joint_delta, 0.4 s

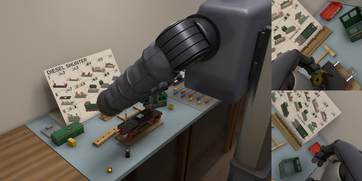R joints 26 81 -44 127 54 -48 32, 439 -300 259, 0 1 -100, 94 34 0, 32, tips 15 24 124, 23 70 125, 6 70 125, -10 40 66, -21 39 60. L joints 44 9 -93 100 6 -85 83, 398 -80 101, 1 3 -100, -98 20 0, 16, tips 15 -30 124, 24 -61 125, 6 -60 126, -10 -43 56, -22 -42 51. Torso joints 819. Base. Camera -257 766 774, 58 -66 -48, -75 -66 0

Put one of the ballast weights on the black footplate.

R500500500500500500500500t500500500i500500500m500500500r500500500l500500500 L495500497492494508502485t500489497i499505498m500506498r500500500l500500500 B500500500
